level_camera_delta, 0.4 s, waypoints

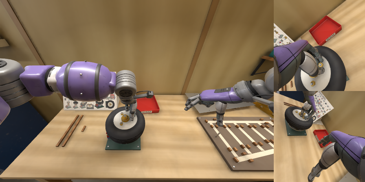R 266 289 252, 0 100 0, -71 0 71, 96, tips 15 -12 123, 23 106 124, 6 106 125, -10 40 66. L -22 363 307, -1 97 -25, 0 -25 -97, 16, tips 15 -31 124, 23 -61 125, 6 -62 125, -10 -40 66. Base. Head 0 34. Camera 1359, 0 56 83, 100 0 0

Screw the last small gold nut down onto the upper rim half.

R500500500t500500500i500500500m501500500r500500500 L499501500500498500498t500498500i501501500m500503500r500500500 B500500500
